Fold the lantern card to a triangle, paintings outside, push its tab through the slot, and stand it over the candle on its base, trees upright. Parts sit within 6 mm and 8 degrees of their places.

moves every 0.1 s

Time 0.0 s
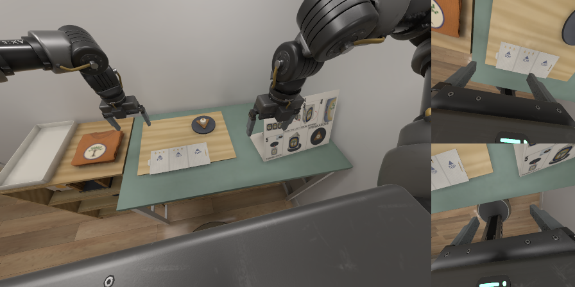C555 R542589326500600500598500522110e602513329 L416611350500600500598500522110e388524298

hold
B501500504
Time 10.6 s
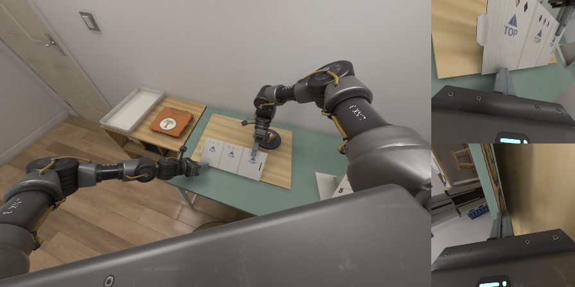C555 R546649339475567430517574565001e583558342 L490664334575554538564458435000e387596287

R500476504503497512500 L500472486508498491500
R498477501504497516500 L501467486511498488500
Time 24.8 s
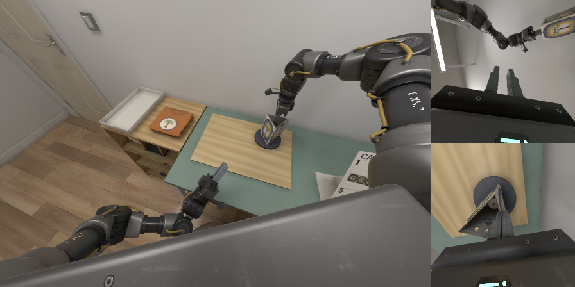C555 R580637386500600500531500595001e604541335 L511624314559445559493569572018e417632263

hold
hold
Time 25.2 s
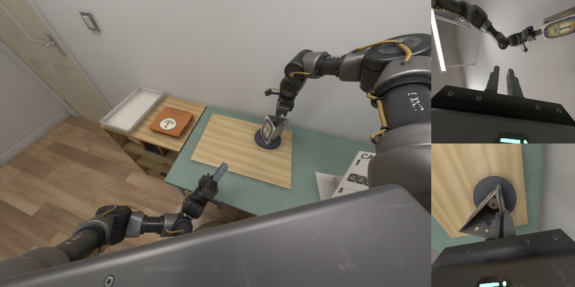C555 R580637386500600500531500595012e604541335 L511624314559445559493569572018e417632263

hold
hold
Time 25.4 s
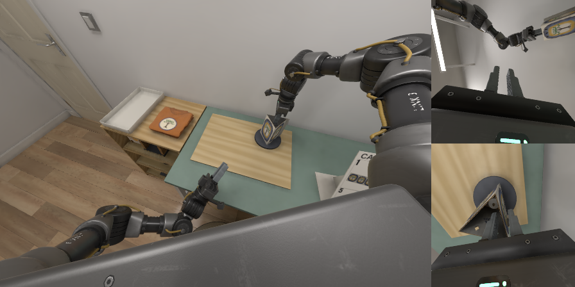C555 R580637386500600500531500595022e604541335 L511624314559445559493569572018e417632263

R500498500
R500490500
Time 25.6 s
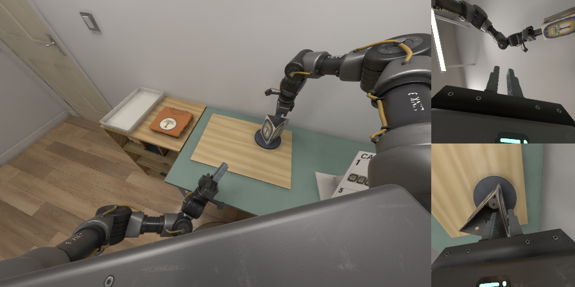C555 R580637386500600500531500595022e604541335 L511624314559445559493569572018e417632263

R500480500
R499469500
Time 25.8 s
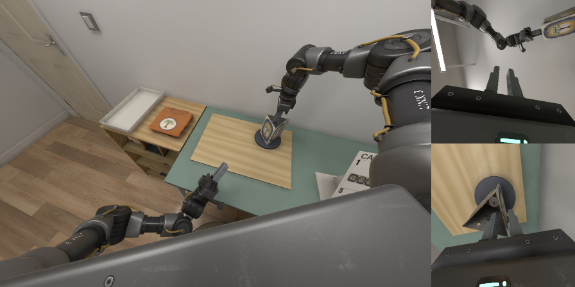C555 R580633386500600501531500595022e604539335 L511624314559445559493569572018e417632263

R499463499
R500465500
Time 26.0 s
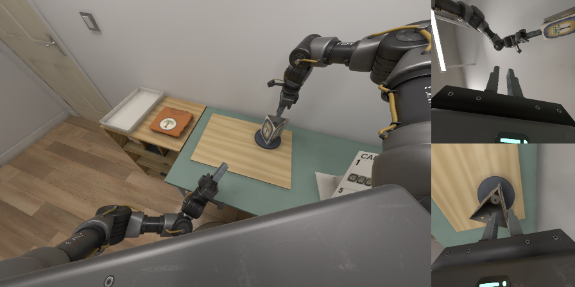C555 R580624386500600501531499595022e605535334 L511624314559445559493569572018e417632263

R500473500
R500486500
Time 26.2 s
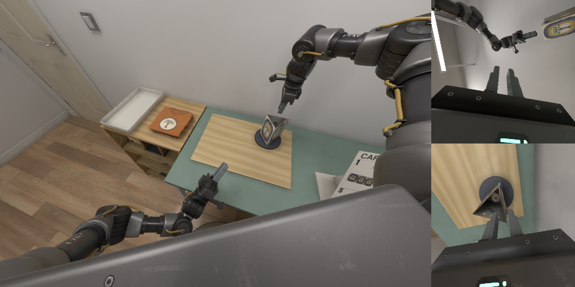C555 R580619386500600501531499595022e606531333 L511624314559445559493569572018e417632263

R500495500
hold
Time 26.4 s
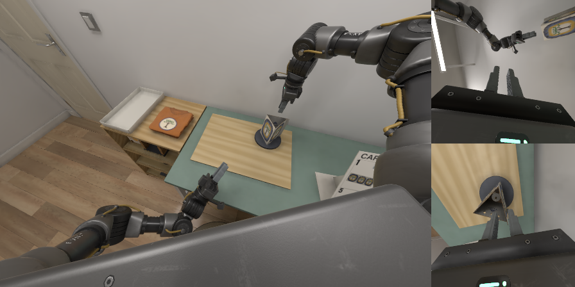C555 R580618386500600500531500595022e605531333 L511624314559445559493569572018e417632263

hold
hold
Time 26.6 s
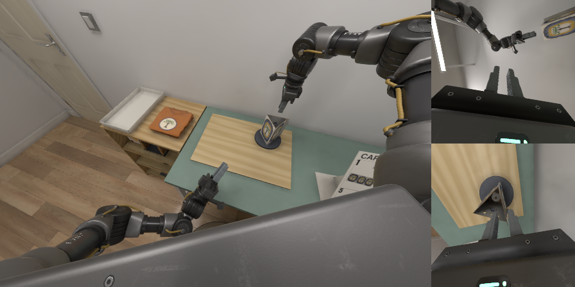C555 R580618386500600500531500595022e605531333 L511624314559445559493569572018e417632263

hold
hold
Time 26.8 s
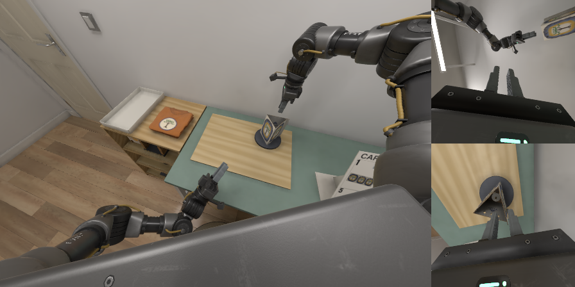C555 R580618386500600500531500595022e605531333 L511624314559445559493569572018e417632263

hold
hold
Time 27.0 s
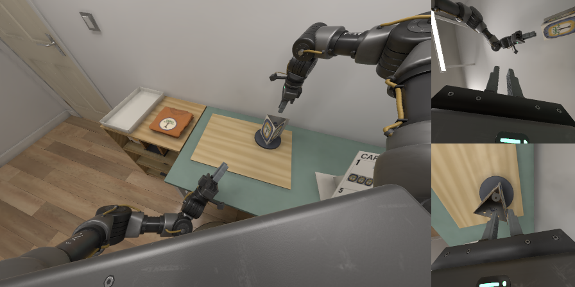C555 R580618386500600500531500595022e605531333 L511624314559445559493569572018e417632263

hold
hold
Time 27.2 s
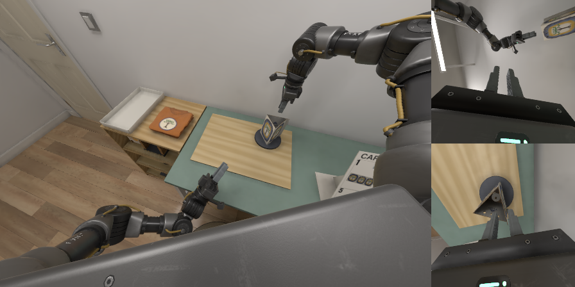C555 R580618386500600500531500595022e605531333 L511624314559445559493569572018e417632263

done
